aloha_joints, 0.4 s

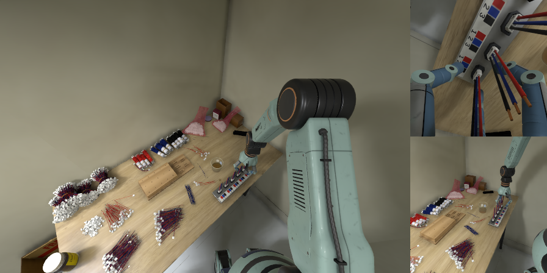R joints 4 42 109 2 22 -43, 448 -32 52, 0 0 -100, 80 61 0, 53, tips 0 -35 147, 30 17 146, -30 17 147. Torso joints 288. Base. Camera 49 206 796, 65 -3 -76, -5 -100 0
[0.068, 0.736, 1.902, 0.033, 0.385, -0.750, 0.37, 0.000, -0.035, 0.147, 0.030, 0.017, 0.146, -0.030, 0.017, 0.147, 0.288, 0.000, 0.000, 0.000]

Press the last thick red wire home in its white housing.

[0.066, 0.782, 1.888, 0.030, 0.351, -0.746, 0.38, 0.000, -0.035, 0.147, 0.030, 0.017, 0.146, -0.030, 0.018, 0.147, 0.288, 0.000, 0.000, 0.000]
